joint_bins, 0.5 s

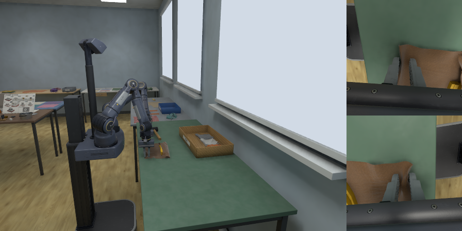R joints -51 65 -51 127 -108 -27 41, 342 -142 13, 0 0 -100, -100 5 0, 19. L joints 5 56 27 119 -77 44 -8, 360 78 13, 0 1 -100, 100 -5 0, 18. Torso joints 596. Base. Camera 260 -1587 688, 19 95 -25, 98 -19 0

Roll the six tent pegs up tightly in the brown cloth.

128 129 127 125 126 126 131 24 129 129 129 124 132 130 122 25 128 128 128 128
